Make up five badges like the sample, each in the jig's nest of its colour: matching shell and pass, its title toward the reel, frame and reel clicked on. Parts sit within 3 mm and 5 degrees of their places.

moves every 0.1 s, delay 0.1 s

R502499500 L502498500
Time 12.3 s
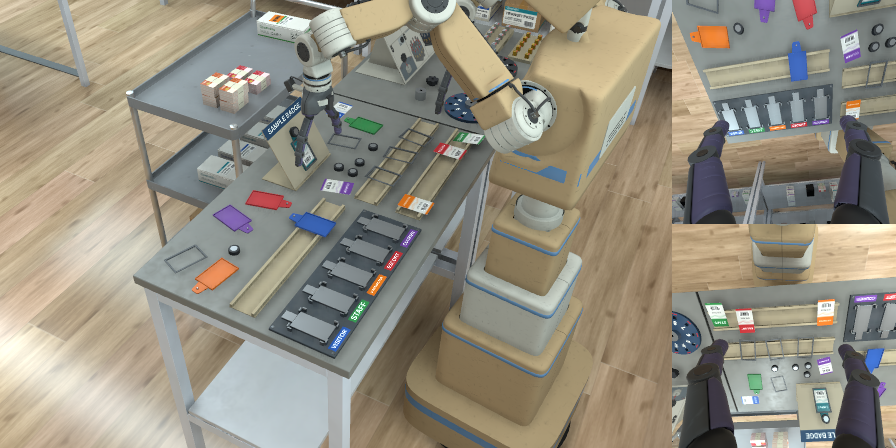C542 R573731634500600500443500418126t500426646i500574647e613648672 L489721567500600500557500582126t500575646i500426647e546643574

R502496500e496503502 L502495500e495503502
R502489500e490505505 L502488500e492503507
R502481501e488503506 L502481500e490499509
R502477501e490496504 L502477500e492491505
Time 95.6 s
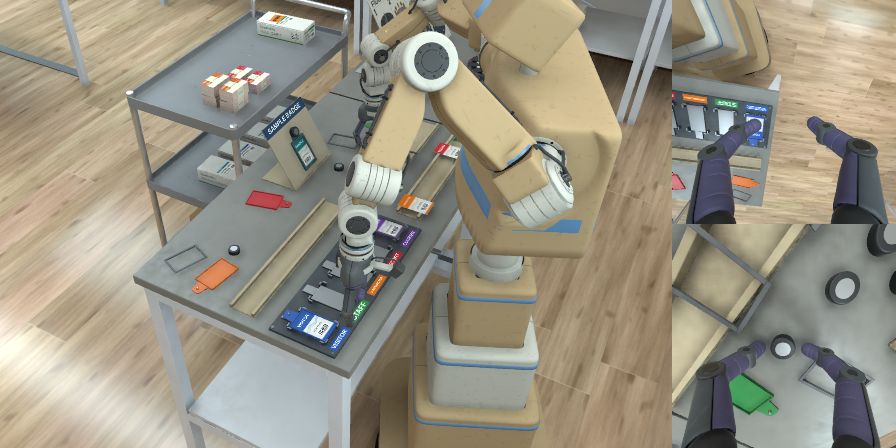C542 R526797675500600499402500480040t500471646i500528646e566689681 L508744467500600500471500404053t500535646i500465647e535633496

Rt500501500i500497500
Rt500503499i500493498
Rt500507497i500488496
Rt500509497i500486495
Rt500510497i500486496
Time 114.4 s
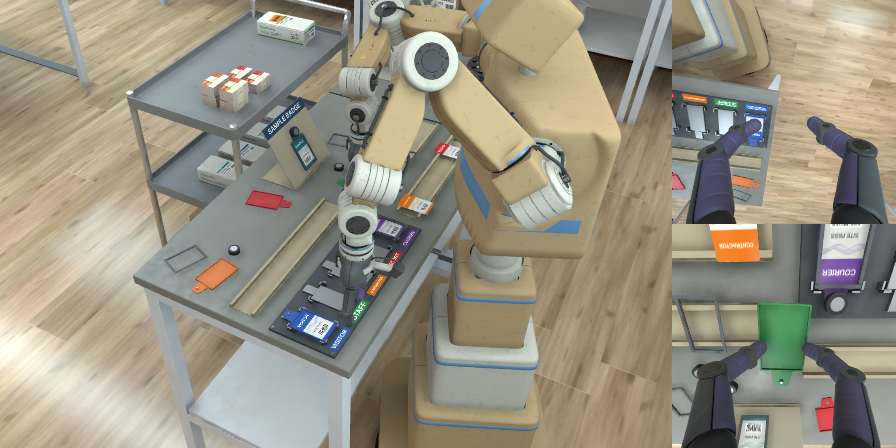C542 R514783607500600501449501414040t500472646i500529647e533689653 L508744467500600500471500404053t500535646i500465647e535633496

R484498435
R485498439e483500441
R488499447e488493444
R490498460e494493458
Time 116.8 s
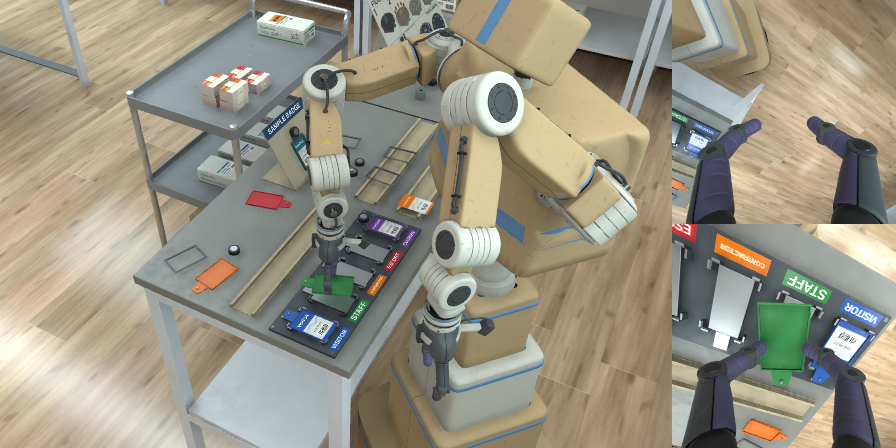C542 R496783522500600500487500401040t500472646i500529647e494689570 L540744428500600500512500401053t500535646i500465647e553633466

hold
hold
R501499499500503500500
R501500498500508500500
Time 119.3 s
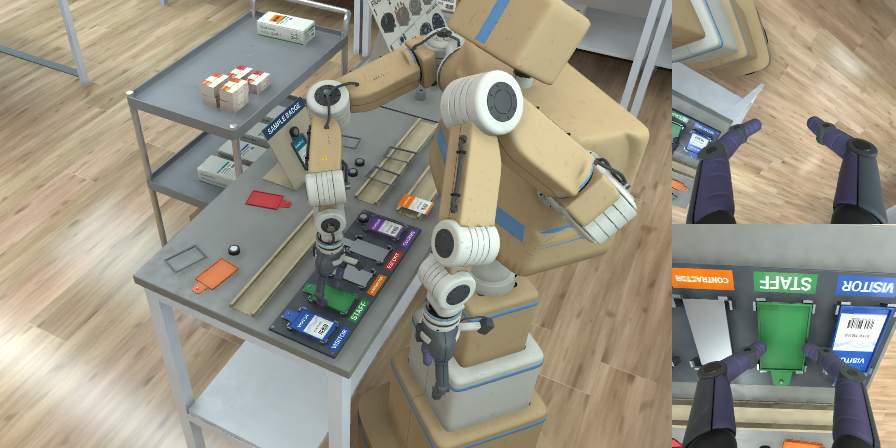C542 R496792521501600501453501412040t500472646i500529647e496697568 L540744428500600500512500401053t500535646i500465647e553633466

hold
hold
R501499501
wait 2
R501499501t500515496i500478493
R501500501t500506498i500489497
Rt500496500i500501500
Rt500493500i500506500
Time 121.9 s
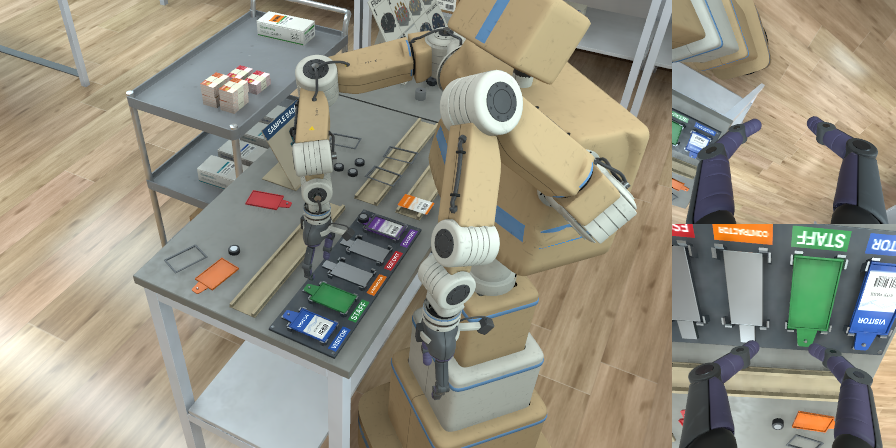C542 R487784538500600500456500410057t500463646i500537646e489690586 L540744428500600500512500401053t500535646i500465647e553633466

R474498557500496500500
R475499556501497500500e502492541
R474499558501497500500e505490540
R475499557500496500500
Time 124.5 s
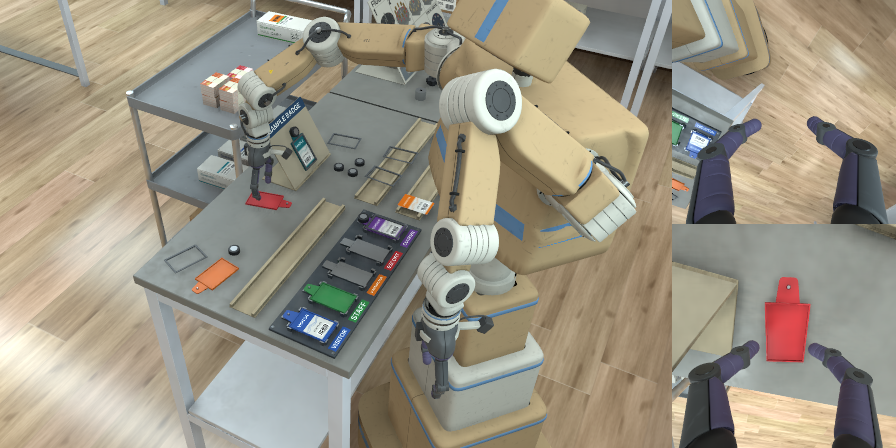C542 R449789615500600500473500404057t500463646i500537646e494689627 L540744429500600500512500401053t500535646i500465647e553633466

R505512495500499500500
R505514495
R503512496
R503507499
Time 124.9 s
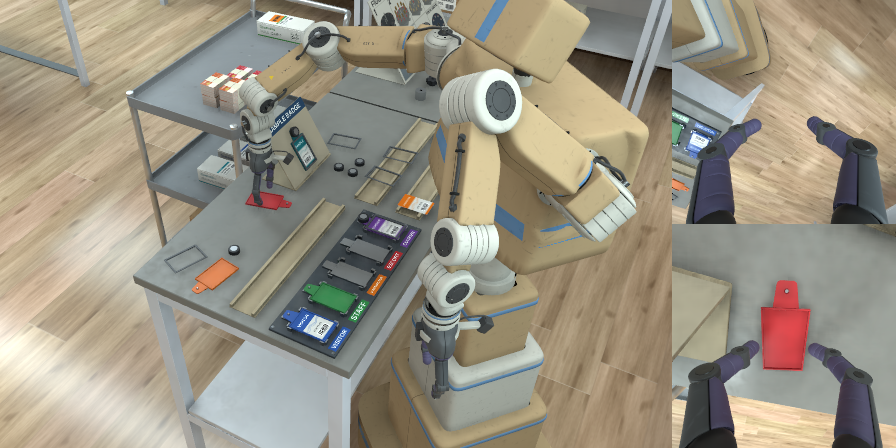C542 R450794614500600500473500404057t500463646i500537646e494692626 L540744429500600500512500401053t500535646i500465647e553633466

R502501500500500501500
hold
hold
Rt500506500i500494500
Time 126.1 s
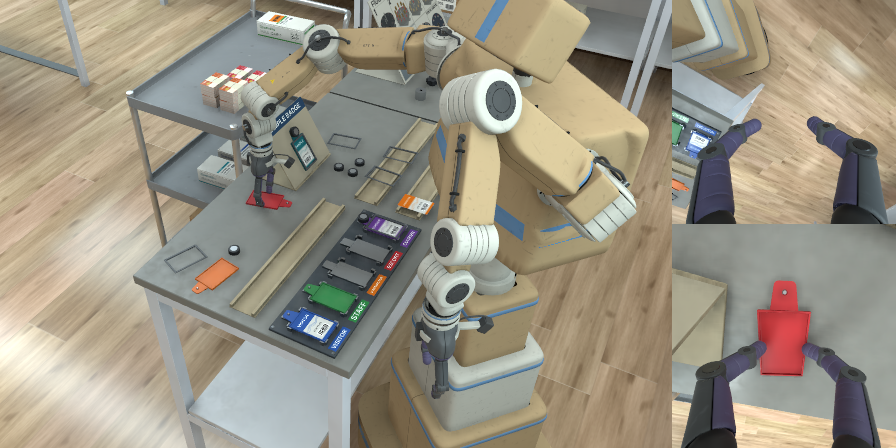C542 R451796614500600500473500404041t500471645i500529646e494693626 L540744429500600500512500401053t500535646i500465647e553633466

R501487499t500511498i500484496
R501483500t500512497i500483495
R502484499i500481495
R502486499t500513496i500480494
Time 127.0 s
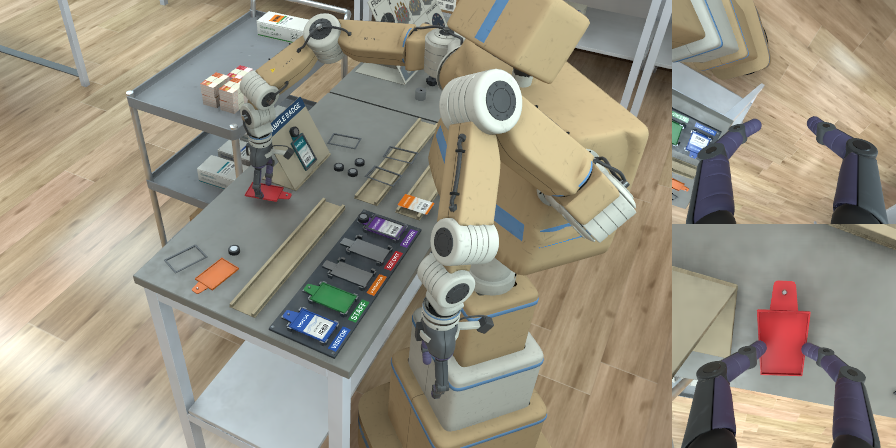C542 R451789614500600500473500404040t500471646i500529646e495688628 L540744429500600500512500401053t500535646i500465647e553633466

R514491484
R523488473
R530487465
R535489457
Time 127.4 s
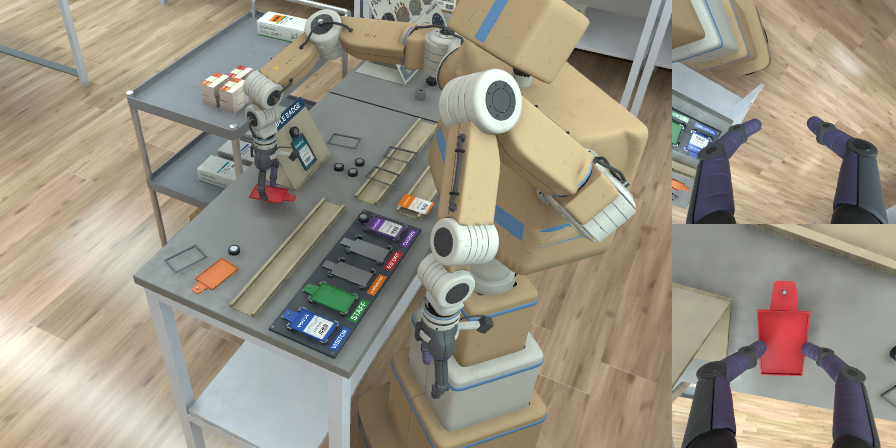C542 R456786608500600500473500404040t500471646i500529646e496686631 L540744429500600500512500401053t500535646i500465647e553633466

R539493453500500499500e494497489
R542496450
R541497451
R540498451
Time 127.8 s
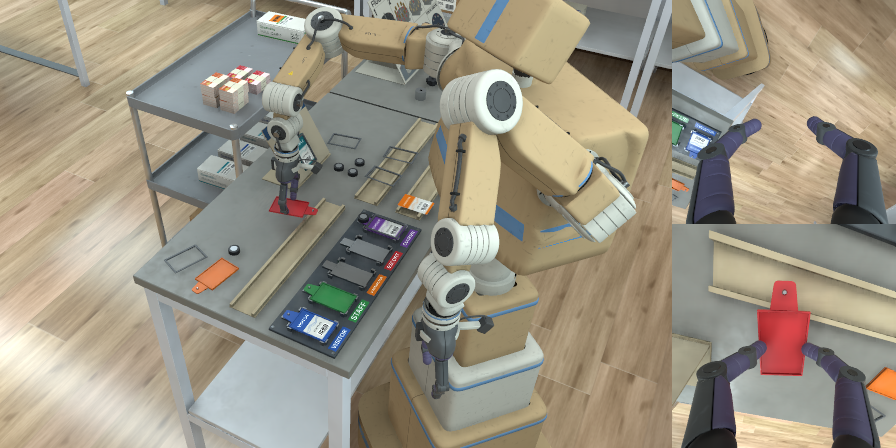C542 R471783589499600500473500404040t500471646i500529646e494684628 L540744429500600500512500401053t500535646i500465647e553633466

R541499450
R541499450e488505458
R541499451
R537498455
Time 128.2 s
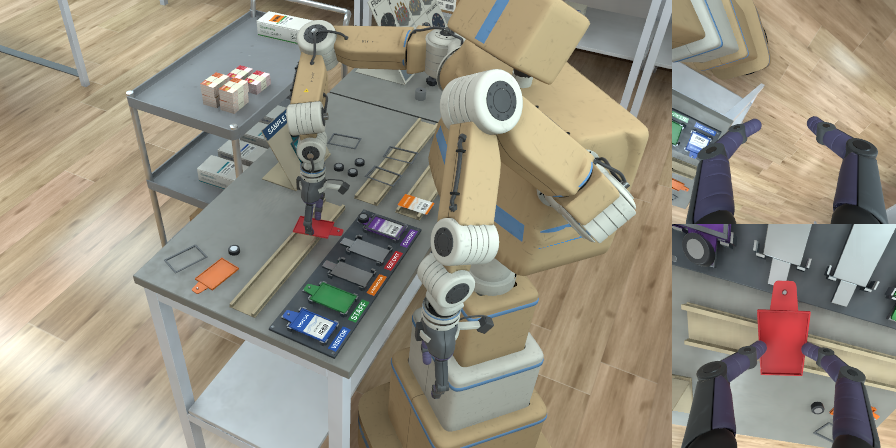C542 R487783569500600500474500404040t500471646i500529646e490687615 L540744429500600500512500401053t500535646i500465647e553633466

R532498461
R525499471
R517499481
R509499491
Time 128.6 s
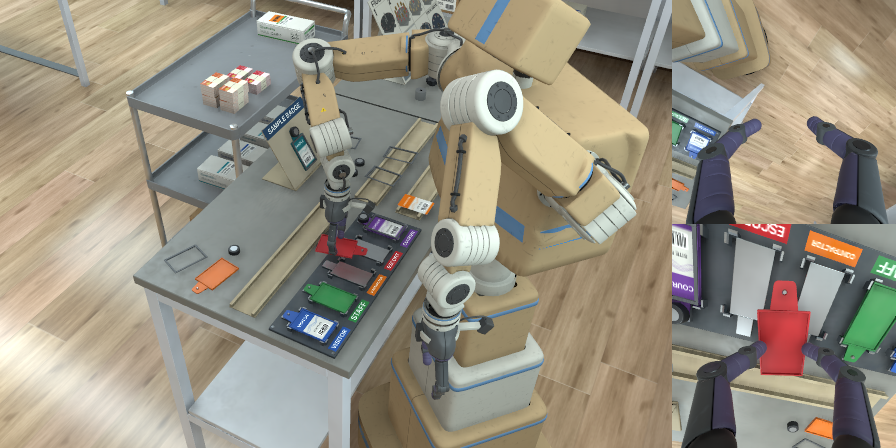C542 R501783553500600500474500404040t500471646i500529646e488690598 L540744428500600500512500401053t500535646i500465647e553633466

hold
hold
hold
hold
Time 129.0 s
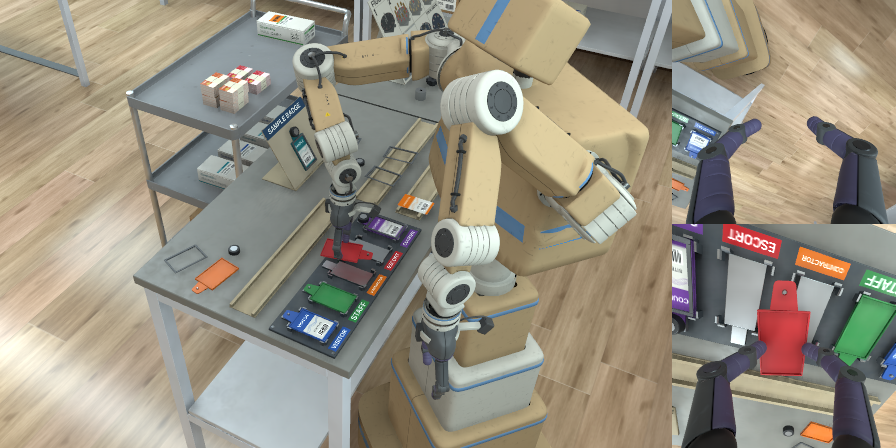C542 R503783551500600500473500404040t500471646i500529646e488690595 L540744429500600500512500401053t500535646i500465647e553633466

hold
R500499502
hold
hold
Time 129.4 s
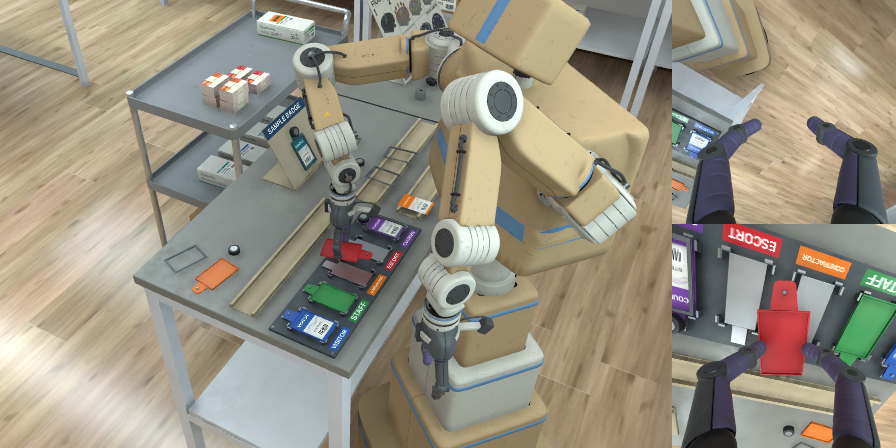C542 R502783551500600500474500404040t500471646i500529646e488690596 L540744429500600500512500401053t500535646i500465647e553633466

hold
B500500497
B500500486
B500500469
B500500453
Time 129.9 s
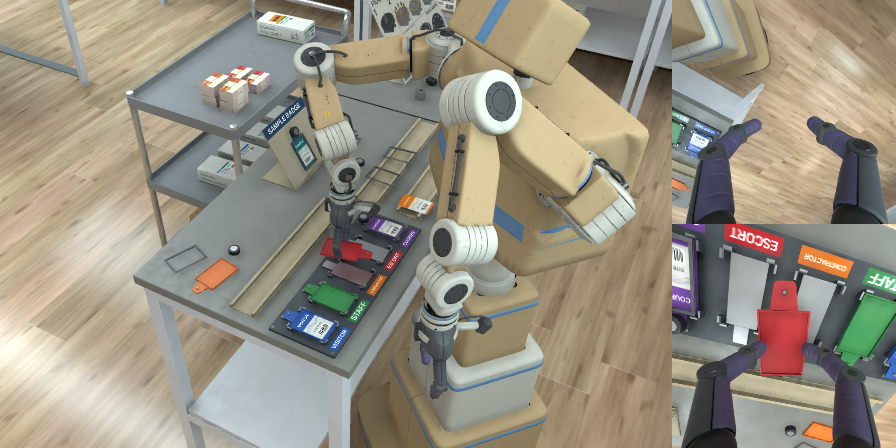C542 R503783552500600500472500404040t500471646i500529646e489690598 L539744429500600500510500401053t500535646i500465647e552633466

B499500442
B499500432
B500500427
B500500426
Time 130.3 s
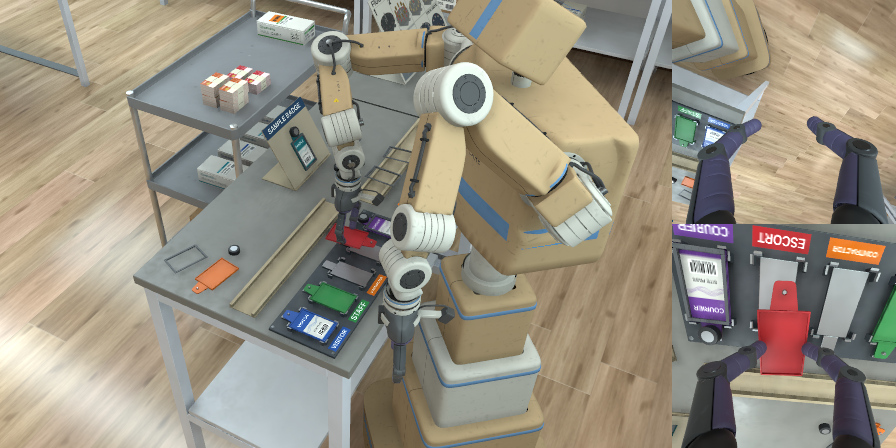C542 R507784566500600500457500410040t500471646i500529646e501690613 L523744439500600500495500400053t500535646i500465647e542633473

B499500432
B499500442
B500500455
B500500470
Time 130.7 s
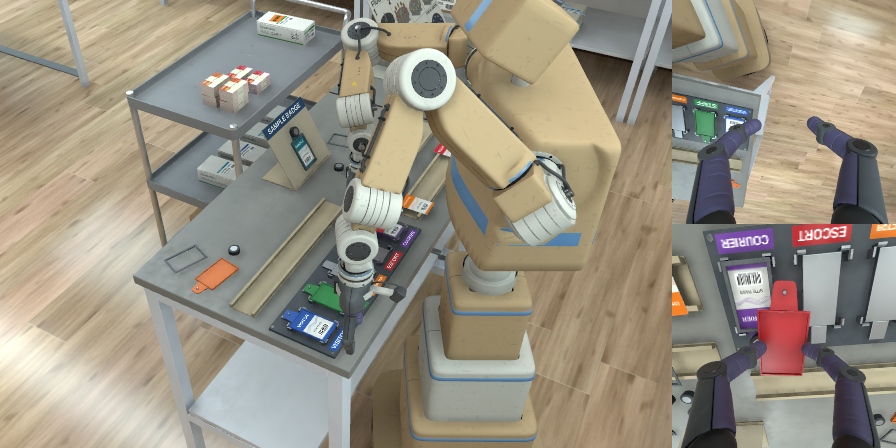C542 R515784581500600500441500420040t500471646i500529646e518690628 L506744454500600500475500403053t500535646i500465647e532633483

hold
hold
hold
R501499498500495500500 B500500500
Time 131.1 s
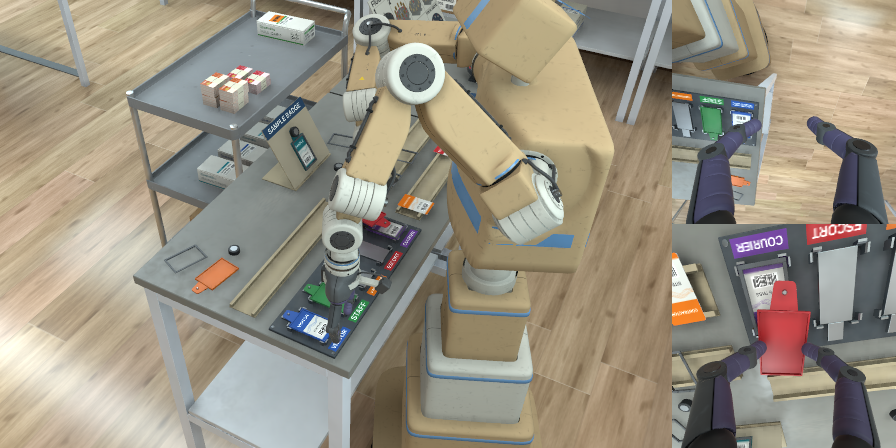C542 R518784585500600500436500423040t500471646i500529646e523690632 L502744458500600500470500405053t500535646i500465647e529633487

R501499497500489500500
R501498496500482500500
R502498494500476500500
R502498492500471500500
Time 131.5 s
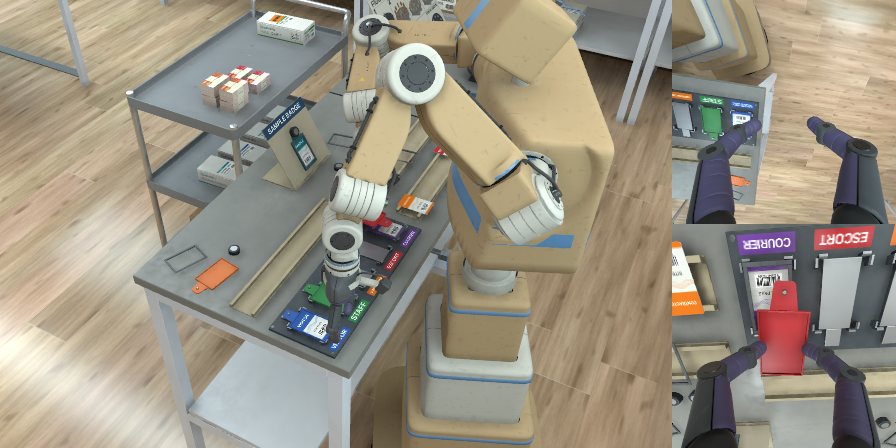C542 R518784584500600500448500415040t500471646i500529646e523690631 L502744458500600500470500405053t500535646i500465647e529633487

R501499491500469500500
R501499491500468500500
R502499491500468500500
R502498492500468501500e496493490
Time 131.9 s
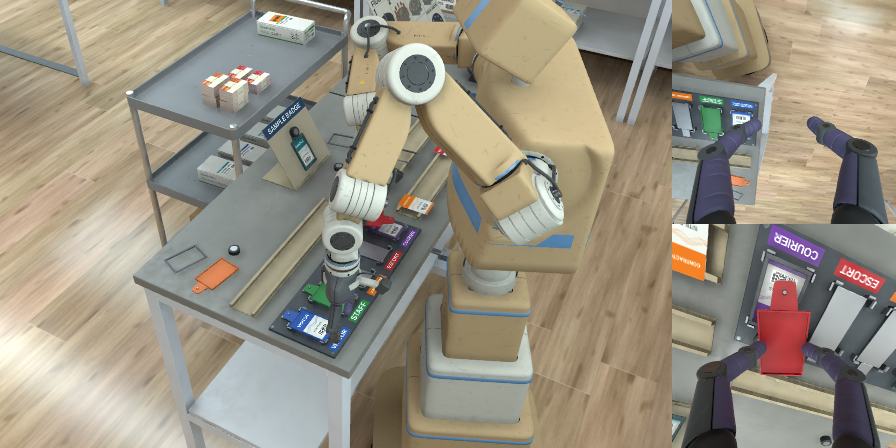C542 R518784581500600500488500401040t500471646i500529646e521689627 L502744458500600500470500405053t500535646i500465647e529633487

R502498492499468501500
R502498492499468500500
R502499492500468500500
R501499492500468500500
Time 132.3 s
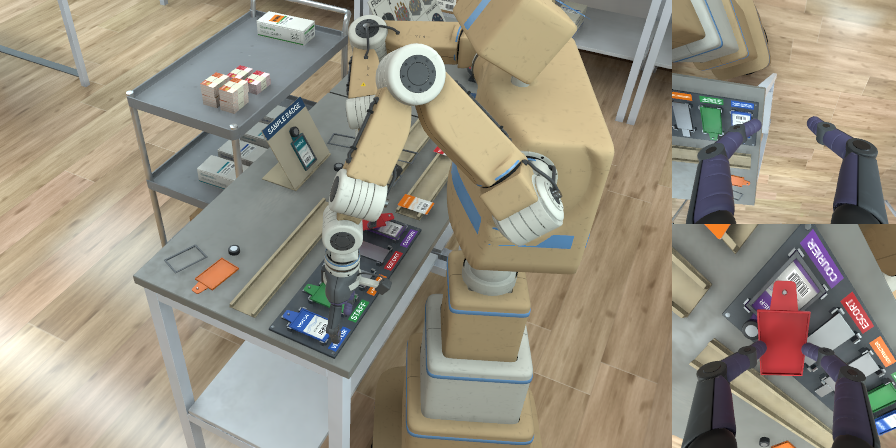C542 R518783577500600499534500406040t500471646i500529646e520687624 L502744458500600500470500405053t500535646i500465647e529633487

R501498491500467500500
R501498491500468500500
R501499492500468500500e497492488
R502499492500468500500e498493490
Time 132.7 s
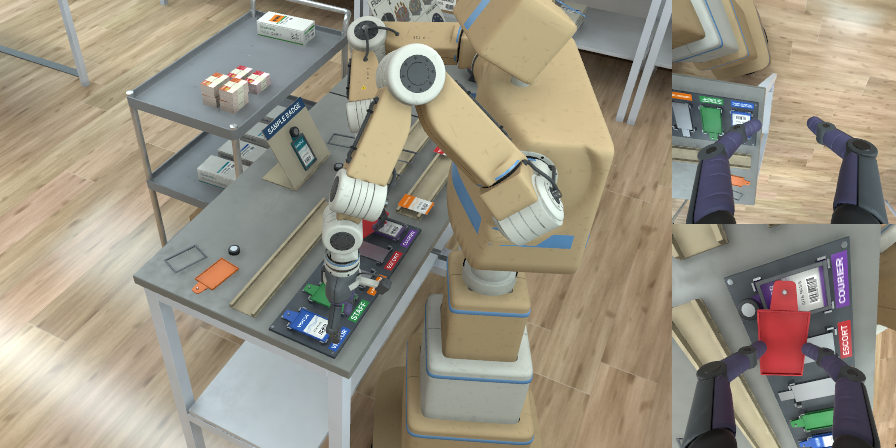C542 R518783574500600500573500432040t500471646i500529646e519686619 L502744458500600500470500405053t500535646i500465647e529633487

R502499492499468501500e498494490
R502500492499468501500e498497490
R501500492500468500500
R501500492500468500500
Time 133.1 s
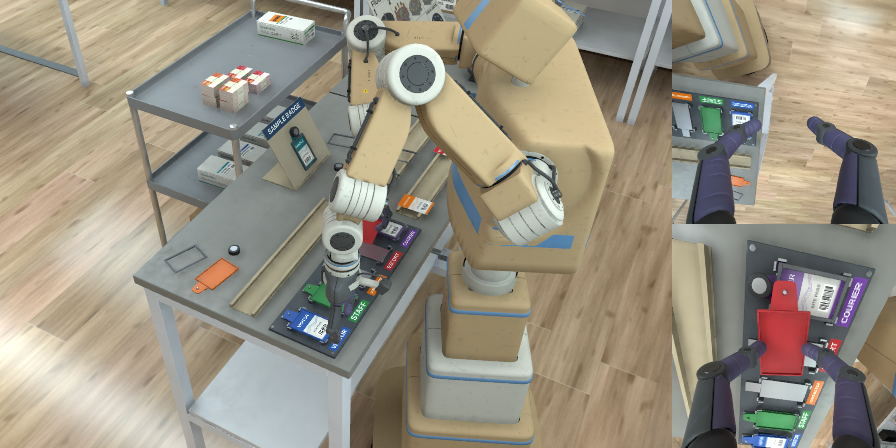C542 R518784571500600499596500471040t500471646i500529646e518683615 L502744458500600500470500405053t500535646i500465647e529633487

R501500492500468500500
R502501493500468500500
R502501493500468500500
R502502493499468500500
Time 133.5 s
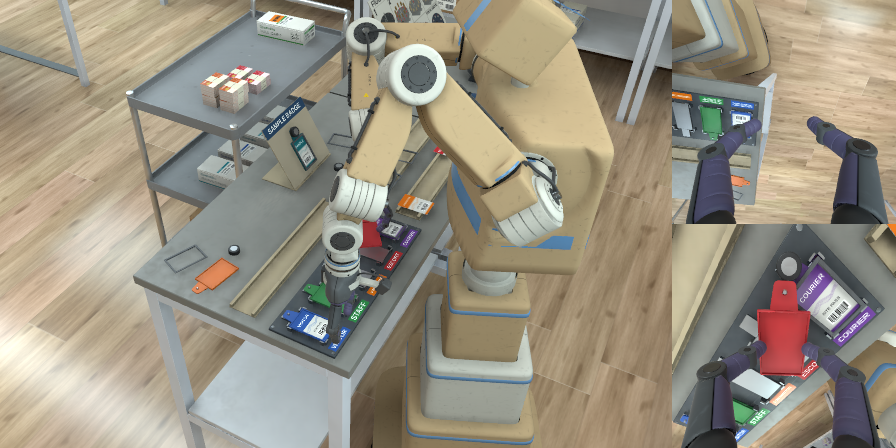C542 R519784567500600500598500518040t500471646i500529646e517682610 L502744458500600500470500405053t500535646i500465647e529633487

R501502493499468500500
R501502493499468501500
R501503494500468501500e499496488
R501504495500471500500e499496488
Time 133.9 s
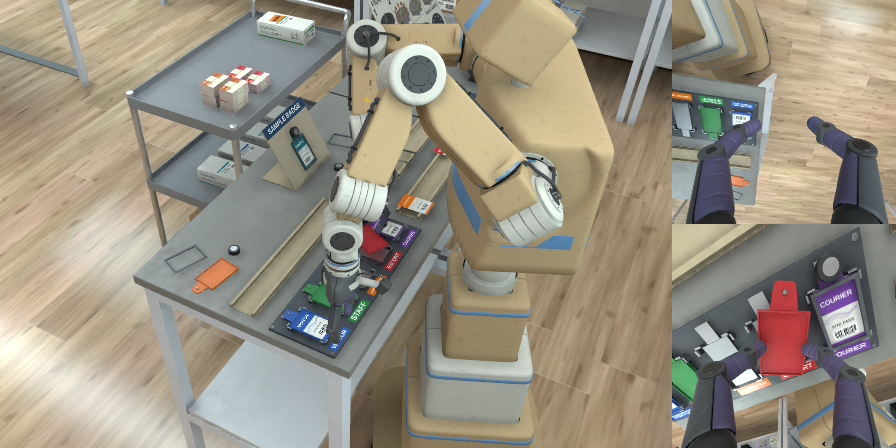C542 R519786564501600499580500560040t500471646i500529646e517681606 L502744458500600500470500405053t500535646i500465647e529633487

R501505496500474500500
R502507497499480500500
R502506499500488500500e500508498
R501503500500494500500e500507501
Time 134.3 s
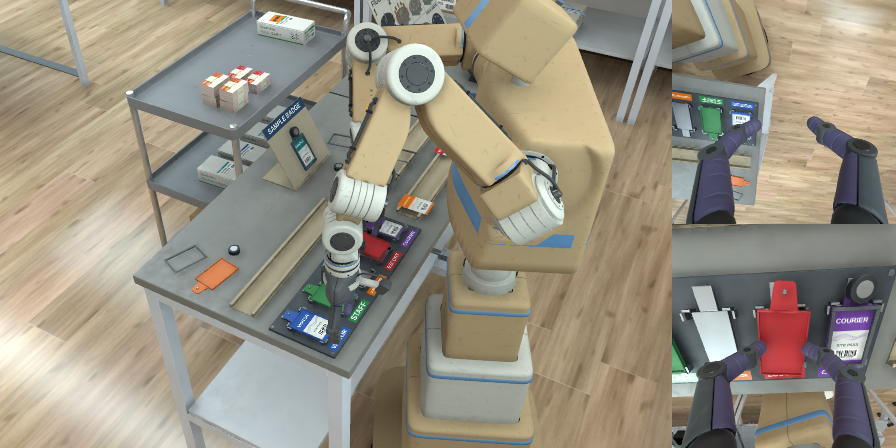C542 R519788562501600500553500585040t500471646i500529646e517681602 L502744458500600500470500405053t500535646i500465647e529633487

hold
hold
hold
hold
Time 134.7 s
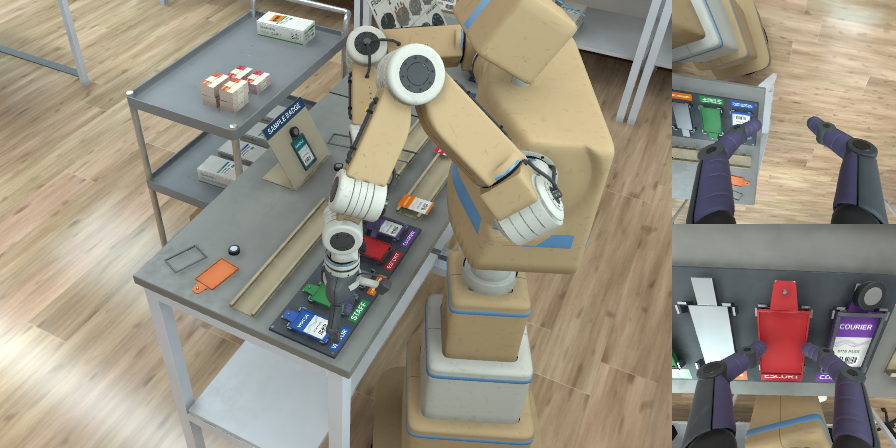C542 R519790562501600500548500588040t500471646i500529646e517683602 L502744458500600500470500405053t500535646i500465647e529633487

hold
hold
R502499501
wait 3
R501503501
R501506501500499501500
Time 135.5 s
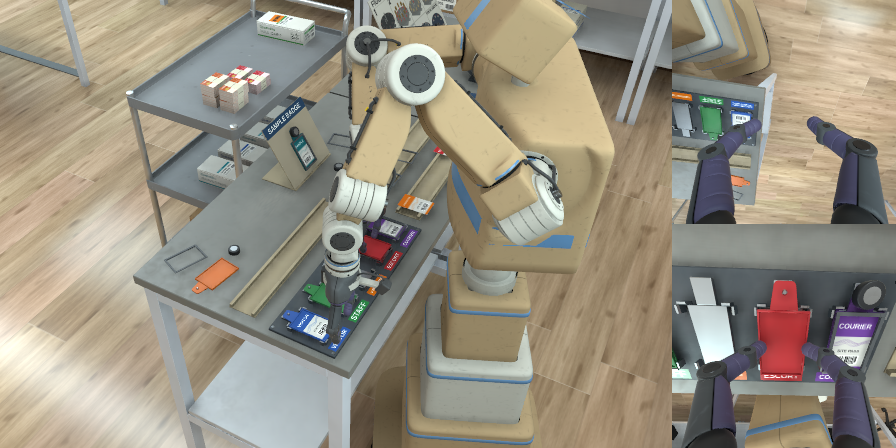C542 R519790562501600500548500588040t500471646i500529646e517683602 L502744458500600500470500405053t500535646i500465647e529633487

R502505500
R502501500
hold
hold
R501499501t500513496i500480494
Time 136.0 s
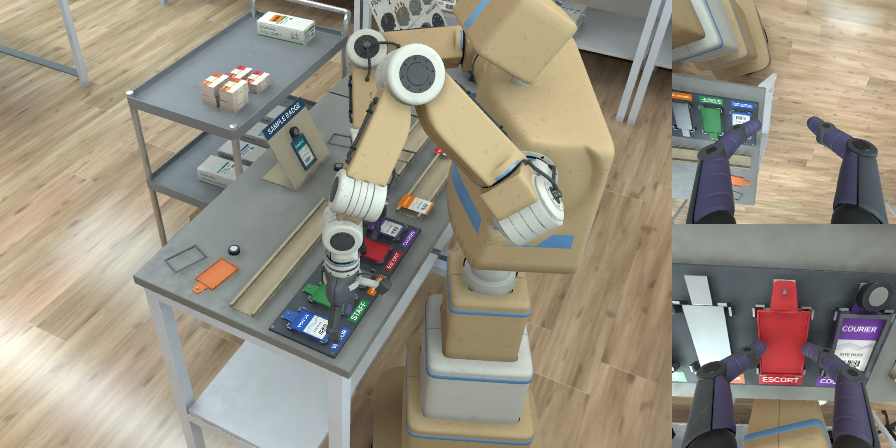C542 R519792562500600500548500588040t500471646i500529646e517684602 L502744458500600500470500405053t500535646i500465647e529633487

R501500501t500505498i500490497
Rt500496500i500502500
Rt500493500i500507500
R501497500t500493501i500508501
R501495500t500496500
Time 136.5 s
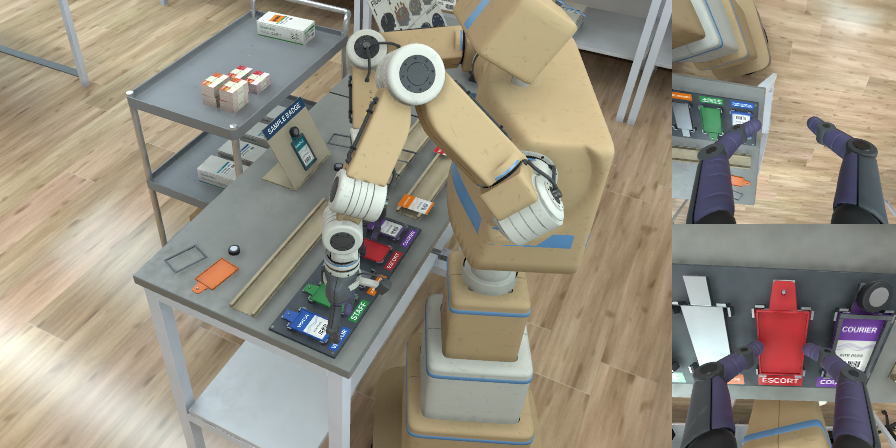C542 R519792562500600500548500588048t500466646i500532646e517685602 L502744458500600500470500405053t500535646i500465647e529633487

R501490500t500499500i500502500
R501485500
R501484501
R501486501
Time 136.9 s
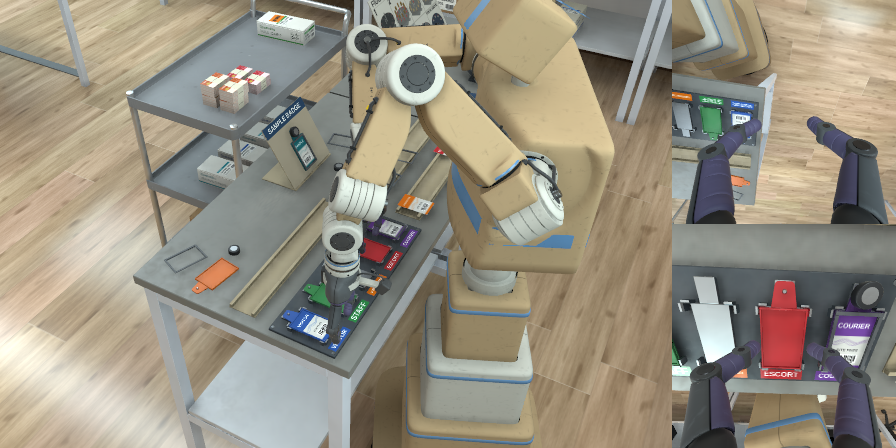C542 R519788562500600500548500588054t500464646i500535647e517682602 L502744458500600500470500405053t500535646i500465647e529633487

hold
R501496500
hold
hold
R503498507501505500500t500504500i500496500
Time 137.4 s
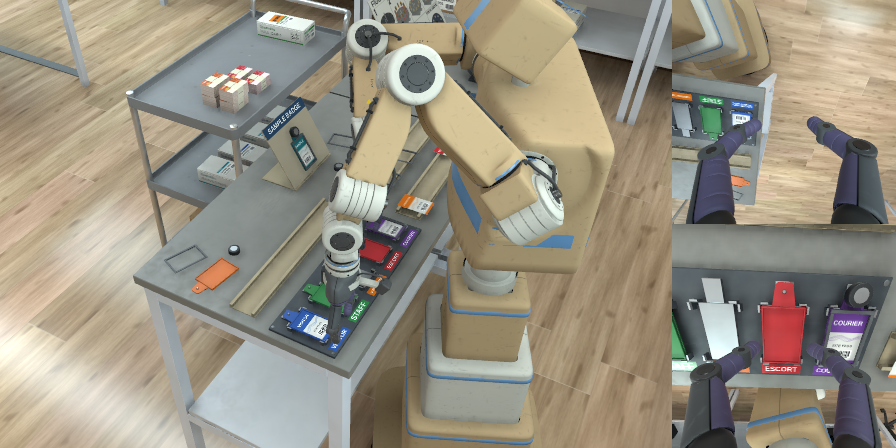C542 R519785562500600500548500588054t500464646i500535647e517679603 L502744458500600500470500405053t500535646i500465647e529633487

R506497516501511500500i500494499
R509496527501519501500i500497500
R510495535501525502500t500506499i500492499
R512495541502530502500t500501500i500501500
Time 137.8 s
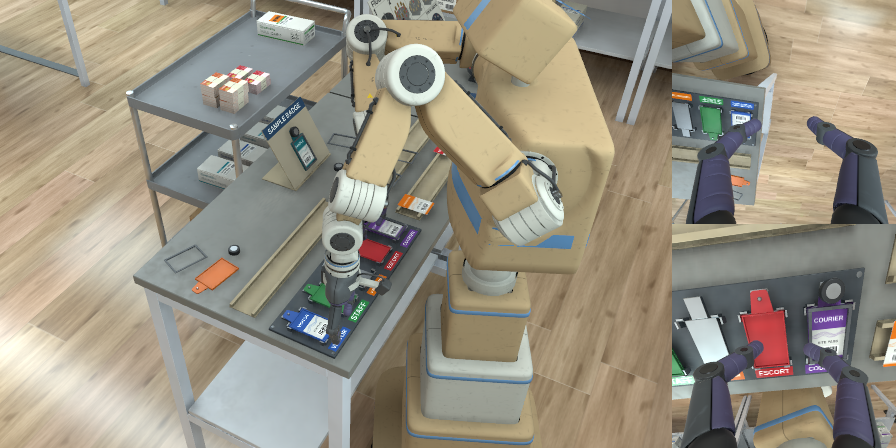C542 R522784572499600501568500574044t500469646i500530646e518679612 L502744458500600500470500405053t500535646i500465647e529633486

R513496545503532502500t500499500
R513498544503532501500e508498533
R513499545503533501500e511503538
R513499545503533501500e515508542
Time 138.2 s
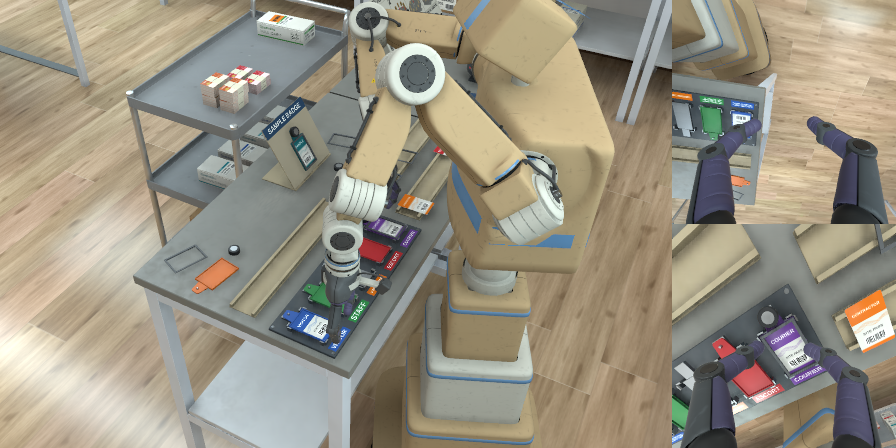C542 R526783588498600505591500541046t500468646i500531646e520678623 L502744458500600500470500405053t500535646i500465647e529633486

R514499545503533500500e518508543
R515499545503533500500e523509543
R515498543503533500500e526508541
R517499542504533499500e526505537
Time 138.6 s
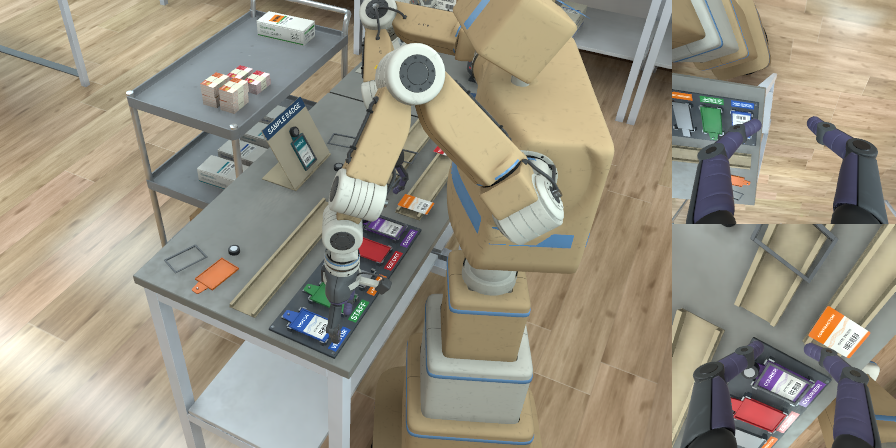C542 R531783607500600508600500494046t500468646i500531646e527682642 L502744458500600500470500405053t500535646i500465647e529633486

R520499540504533499500e526500534
R522499539503533499500e530497533
R523499537503532498500
R526499537503532498500
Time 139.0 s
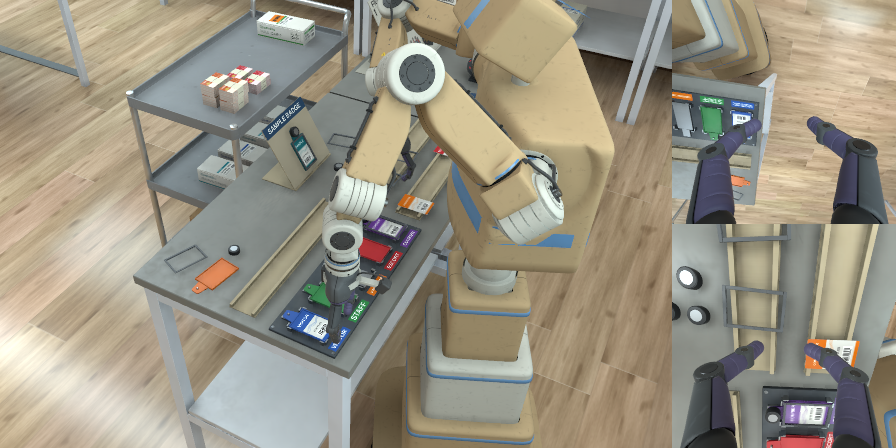C542 R539783624506599511586500449047t500468646i500531646e539682657 L502744458500600500470500405053t500535646i500465647e529633486

R528499535503532498500e544506531
R530499534502532498500e549508527
R531499533502533497500
R533498532502533497500
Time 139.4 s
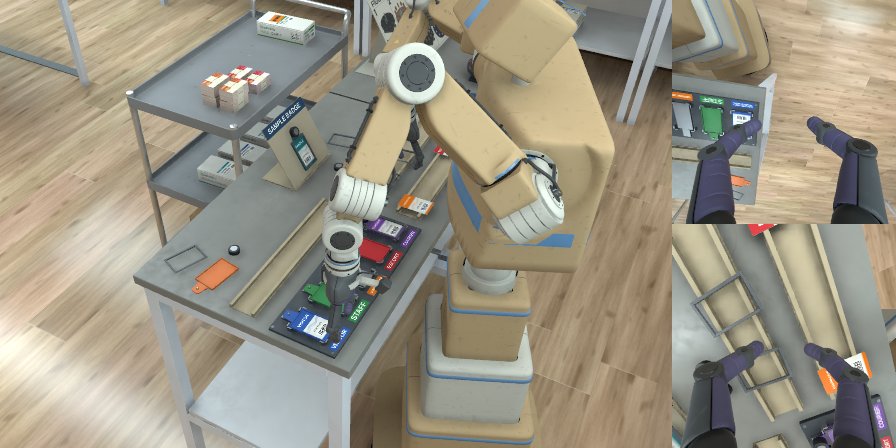C542 R550783639514599508553500415047t500468646i500531646e558684670 L502744458500600500470500405053t500535646i500465647e529633486

R533498531502532497500
R534499530501532497500
R535499531501532497500
R535499532500533497500
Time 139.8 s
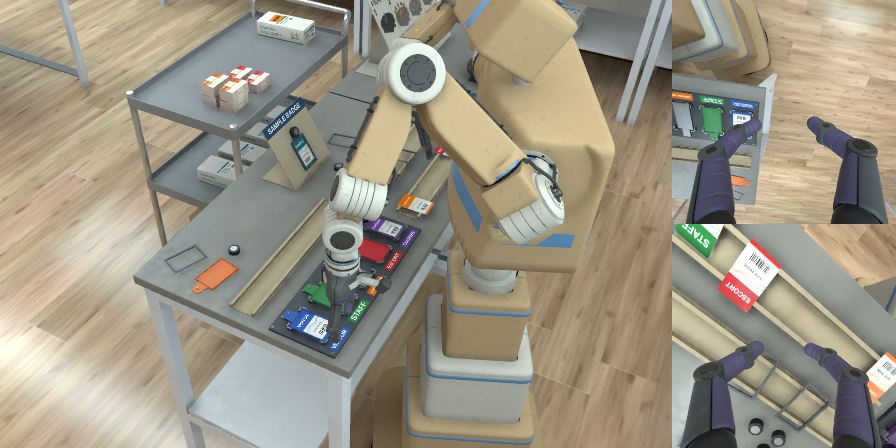C542 R564783653521598501508499400047t500468646i500531646e581685677 L502744458500600500470500405053t500535646i500465647e529633486

R534500531500532497500e547500498
R531501529500530498500e535495496 Le499500500
R527503525501526498500
R518506517501518498500
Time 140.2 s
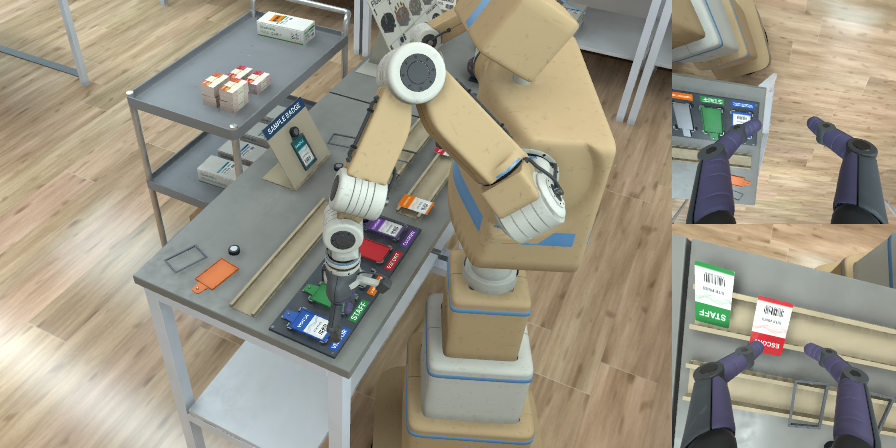C542 R577784666523597490464499407047t500468646i500531646e602685676 L502744458500600500470500405053t500535646i500465647e528633486

R510509508501510499500
R504506502500504500500
hold
R501499499
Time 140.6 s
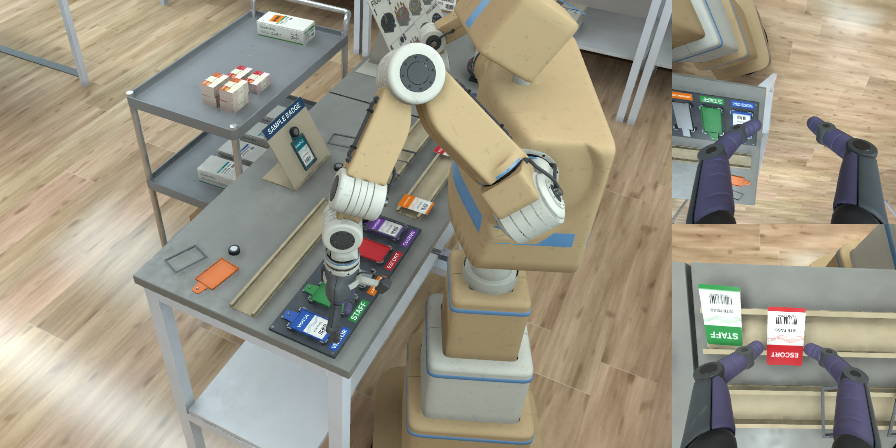C542 R581787669523597487451499413047t500468646i500531646e605685676 L502744458500600500470500405053t500535646i500465647e529633486

R501499499501500500500
hold
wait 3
R500498498
R500498497
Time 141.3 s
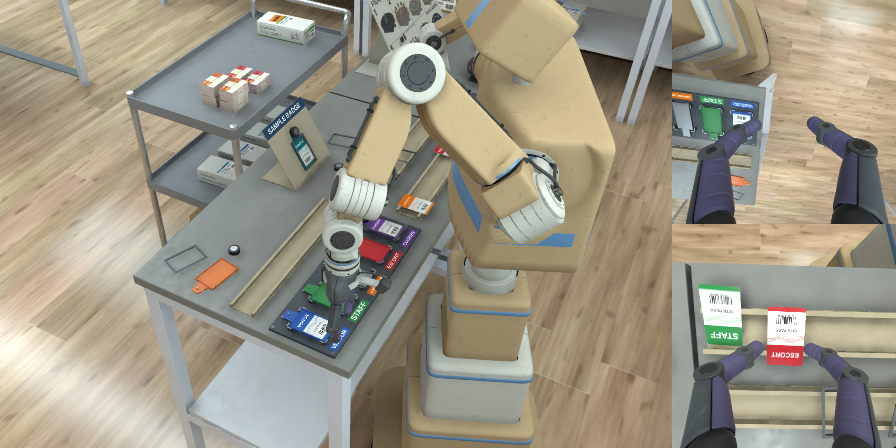C542 R581788669523597488451500413047t500468646i500531646e605685676 L502744458500600500470500405053t500535646i500465647e529633486

hold
R501498498
hold
hold
hold
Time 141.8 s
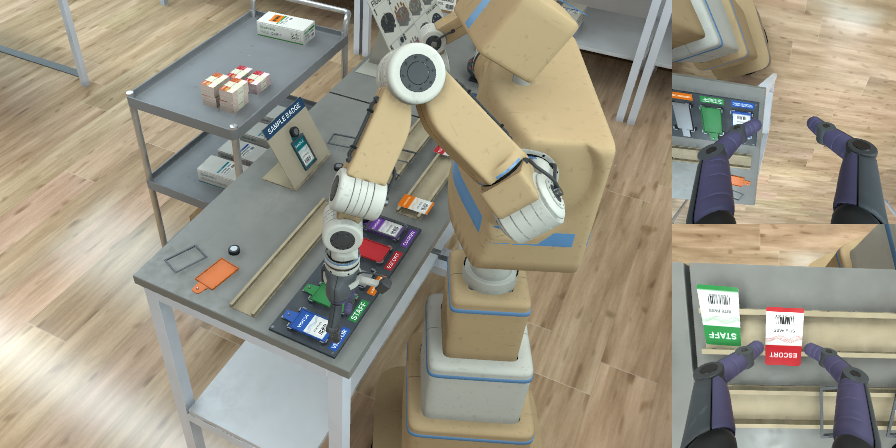C542 R581787669523597488451500413047t500468646i500531646e605685676 L502744458500600500470500405053t500535646i500465647e529633486

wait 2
R502506498
R504513498
R504514498
R504511498
